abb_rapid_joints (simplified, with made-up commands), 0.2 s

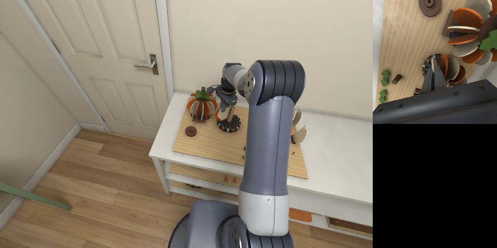R joints -12 52 63 0 65 64, 613 112 985, 1 0 -100, 79 61 0, 3. Torso joints 570. Base. Camera 15 171 1588, 60 14 -79, 22 -97 0
MoveAbsJ [-11.5,51.7,62.6,-0.2,65.3,63.9], v10, fine, tool0;
g_MoveTo 3.4;
Set_torso [569.9];
Set_base [0.0,0.0,0.0];

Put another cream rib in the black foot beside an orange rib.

MoveAbsJ [-11.5,51.6,62.8,-0.2,65.1,63.8], v10, fine, tool0;
g_MoveTo 0.4;
